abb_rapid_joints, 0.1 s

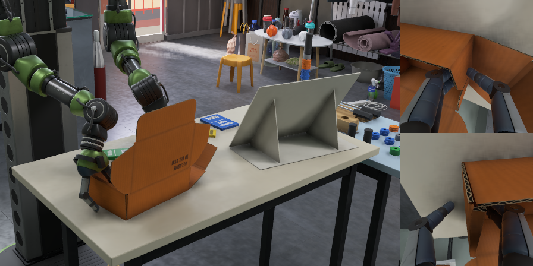R joints -20 11 65 -40 -71 -63, 557 -116 822, 26 13 -96, -20 98 8, 43, tips 0 -31 145, 12 29 147, -12 30 147. L joints -18 0 82 -29 -77 -51, 508 121 840, 37 -25 -89, -9 95 -30, 0, tips 0 8 144, 12 -6 146, -12 -6 146. Torso joints 784. Base. Camera 1690 -741 1555, -71 60 -38, 63 77 3
T_ROB_R: MoveAbsJ [-19.8,10.7,64.7,-40.0,-71.3,-63.1], vmax, fine, tool0;
T_ROB_R: g_MoveTo 43.2;
T_ROB_R: Set_thumb [0.0,-30.8,145.1];
T_ROB_R: Set_index [11.5,29.3,146.6];
T_ROB_R: Set_middle [-11.5,29.7,146.6];
T_ROB_L: MoveAbsJ [-17.8,-0.4,81.6,-28.9,-77.1,-51.0], vmax, fine, tool0;
T_ROB_L: g_MoveTo 0.0;
T_ROB_L: Set_thumb [0.0,7.6,143.8];
T_ROB_L: Set_index [11.5,-6.2,146.3];
T_ROB_L: Set_middle [-11.5,-6.5,145.9];
Set_torso [784.3];
Set_base [0.0,0.0,0.0];

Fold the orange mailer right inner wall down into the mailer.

T_ROB_R: MoveAbsJ [-19.9,10.7,65.1,-39.9,-71.7,-63.3], vmax, fine, tool0;
T_ROB_R: g_MoveTo 44.5;
T_ROB_R: Set_thumb [0.0,-30.9,145.1];
T_ROB_R: Set_index [11.5,30.6,147.0];
T_ROB_R: Set_middle [-11.5,29.9,146.9];
T_ROB_L: MoveAbsJ [-17.8,-0.4,81.3,-29.0,-76.8,-50.9], vmax, fine, tool0;
T_ROB_L: g_MoveTo 0.6;
T_ROB_L: Set_thumb [0.0,-11.8,133.4];
T_ROB_L: Set_index [11.5,13.0,136.1];
T_ROB_L: Set_middle [-11.5,11.5,136.9];
